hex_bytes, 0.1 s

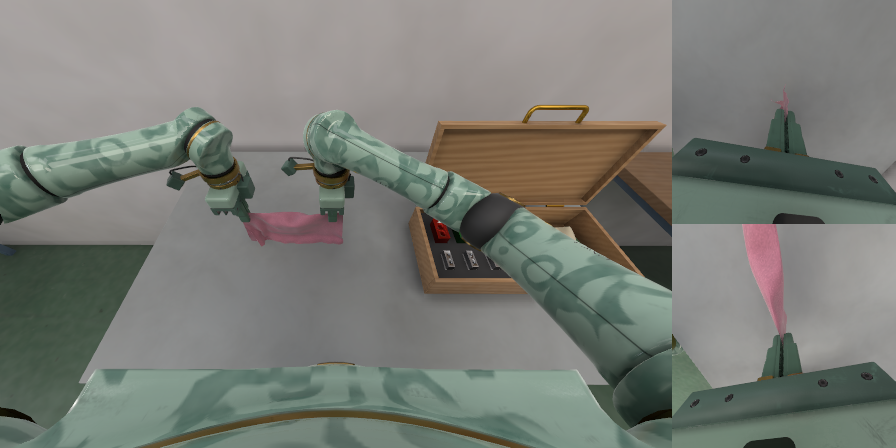R -8 424 328, 0 100 0, -1 0 100, 2. L -218 426 329, 0 100 1, 1 -1 100, 2. Base. Head 0 54. Camera 592, 0 81 58, 100 0 0

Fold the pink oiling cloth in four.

800800800800800800F3F800800800800800800FFF800800800800800
